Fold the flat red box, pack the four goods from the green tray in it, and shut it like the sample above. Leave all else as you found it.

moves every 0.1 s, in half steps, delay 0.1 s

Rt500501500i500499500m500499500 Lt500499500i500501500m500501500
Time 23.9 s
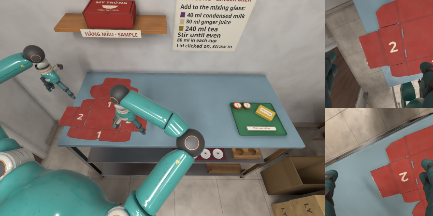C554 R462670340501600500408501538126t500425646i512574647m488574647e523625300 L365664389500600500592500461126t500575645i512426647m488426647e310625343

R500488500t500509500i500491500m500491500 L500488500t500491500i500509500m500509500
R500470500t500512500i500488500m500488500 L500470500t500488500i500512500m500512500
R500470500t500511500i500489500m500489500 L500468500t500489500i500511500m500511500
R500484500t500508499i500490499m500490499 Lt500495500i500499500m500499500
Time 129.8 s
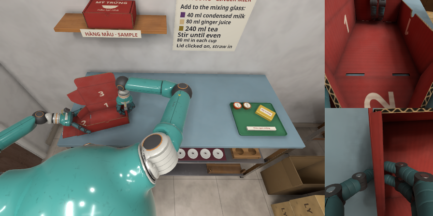C554 R446703386492600497405491471011t500485644i512513645m488513645e522638366 L393704370589541522524499403126t500585641i512409638m488416641e314660292

Rt500503499i500499500m500498499 Lt500514487i500489488m500487490
Rt500502499i500501500m500499499 Lt500517484i500484484m500484488
Rt500501500 Lt500515486i500485483m500488491
Rt500501500m500499499 Lt500506494i500489486
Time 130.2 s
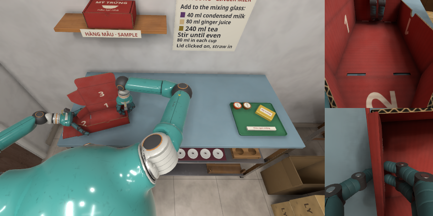C554 R446703386492600497405491471014t500484644i512515646m488515646e522638366 L393704370589541522524499403126t500597630i512403634m488404633e314660291

Rt500503499i500497499m500496499 Lt500502498i500492488
Rt500505498 Lt500501499i500499498m500497498
Ri500496499m500495499 L490496499i500502501
L473488493500496500500i500503502
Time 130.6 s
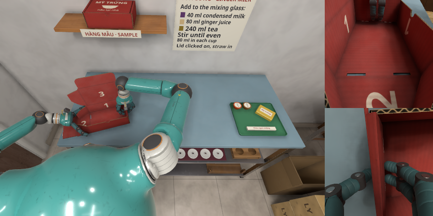C554 R446703386492600497405491471015t500483644i512515646m488515646e522638366 L393704370589541521524499403126t500601626i512395626m488400630e314660292

R500498500 L461482491500492500500
R503496499501500498500t500504499i500498500m500497499 L459482491500492500500
R504494499501500496500t500503499 L452470487
R504494499501502496500i500499500 L437448480e469452465
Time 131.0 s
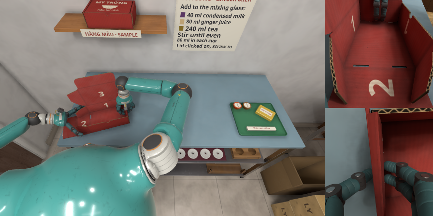C554 R446702385492600497405492471014t500484644i512515646m488515646e522638366 L386700369588541525528500404126t500602626i512401633m488397628e311657286

R504494499t500502500m500498500 L449430469499500502500
R504494499501500496500t500501500 L484422457498500508500
R504494501i500499500m500499500 L522424450496500511500
Rt500501500i500501500 L553432452496498511500
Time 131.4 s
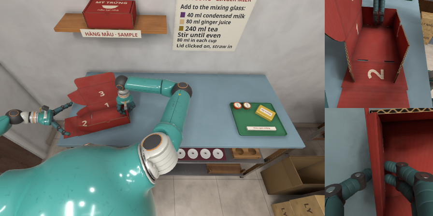C554 R447701385495600498404494472015t500483645i512515646m488515646e522637367 L377686362586544526529499404126t500602626i512402633m488397628e304644278

L552452464498498508500
Rt500501500m500499500 L526478483
Rt500500499
Ri500499500m500500499
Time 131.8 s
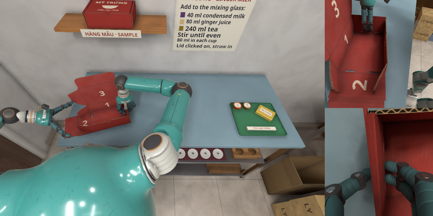C554 R448701386495600498404495471017t500482645i512516647m488516647e522637367 L386676354583550526530500405126t500602626i512402633m488397628e302634275

hold
Rt500503499m500499499
Rt500506499i500496499m500496499
Rt500509497i500494498m500493498 L499498502
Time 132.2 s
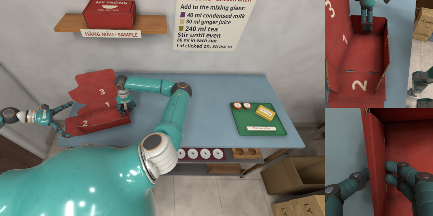C554 R448701386495600498404495471019t500481645i512517647m488517646e522637367 L386676354583549526530500405126t500602626i512402633m488397628e302634275

Rt500511496i500492497m500492497
Rt500508497i500494498m500493498
Rt500505499i500496499m500495499
Rt500502499i500497499m500497499
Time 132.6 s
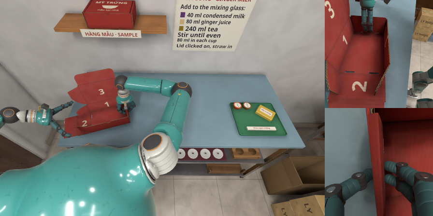C554 R448701386495600498404495471013t500485644i512515646m488515646e522637367 L386676355583549526530500405126t500602626i512402633m488397628e302634276

Rt500504499i500496499m500496499 L507500498t500496504i500501499m500505504
Rt500512495i500490496m500489496 L544496495500494500500t500488510i500509504m500514509
Rt500522490i500483493m500482493 L584490494500488500500t500488510e506486533
Rt500524487i500481491m500480491 L595490493501486498500t500488510m500511507e510482547
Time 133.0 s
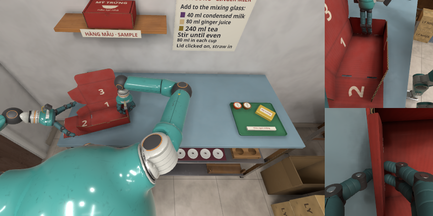C554 R447701386495600498404495471011t500486644i512514646m488514646e522637367 L393675354582549529533500406126t500595631i512407637m488405634e302634277

Rt500522488i500481492m500480491 L585496496501488498500t500489508i500503500m500509506
Rt500520490i500481492m500481491 L578500500501490496500t500490507i500508505
Rt500519490i500482492m500481491 L567500501502492494500t500495504i500506504m500506504
L561504499502496494500t500496503m500506504
